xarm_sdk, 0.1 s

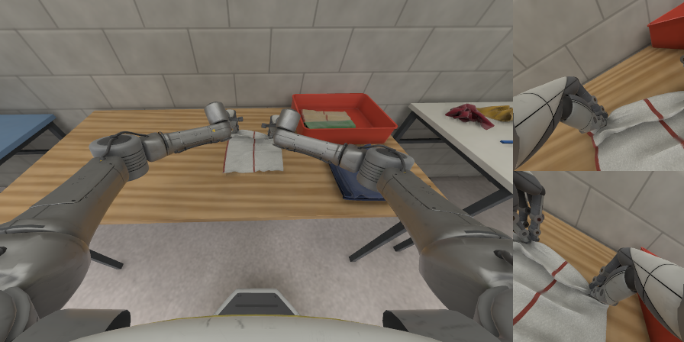R 847 -73 35, 21 14 -97, 98 0 21, 0, tips 17 43 134, 26 53 135, 6 53 135, -11 51 131. L 877 108 46, 21 -14 -97, -98 0 -21, 0, tips 17 -42 135, 25 -52 135, 9 -54 135, -11 -51 132. Base. Head 0 49. Camera 136 0 567, 66 0 -75, 0 -100 0
right.set_servo_cartesian([847.0, -73.1, 34.8, 167.8, -8.0, 91.8])
right.set_gripper_position(0)
right.move_thumb(17.2, 42.6, 134.1)
right.move_index(25.7, 52.9, 135.3)
right.move_middle(6.4, 53.5, 135.1)
right.move_ring(-11.4, 51.1, 131.0)
left.set_servo_cartesian([876.8, 108.5, 45.8, -167.5, -8.0, -91.9])
left.set_gripper_position(0)
left.move_thumb(17.1, -42.1, 135.1)
left.move_index(25.4, -52.2, 135.1)
left.move_middle(8.8, -53.5, 135.5)
left.move_ring(-11.2, -51.4, 131.7)
base.move(0.0, 0.0, 0.0)
head.move(0.1, 48.6)

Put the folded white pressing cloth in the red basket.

right.set_servo_cartesian([851.3, -73.0, 28.6, 167.7, -7.9, 91.8])
right.move_thumb(21.3, 76.0, 116.9)
right.move_index(19.2, 33.0, 125.4)
right.move_middle(5.5, 44.0, 129.7)
right.move_ring(-11.4, 50.8, 130.9)
left.set_servo_cartesian([882.3, 107.5, 35.6, -167.6, -8.1, -91.9])
left.set_gripper_position(2)
left.move_thumb(22.0, -80.1, 116.1)
left.move_index(19.6, -33.1, 126.1)
left.move_middle(5.9, -43.3, 130.1)
left.move_ring(-11.2, -51.7, 131.7)
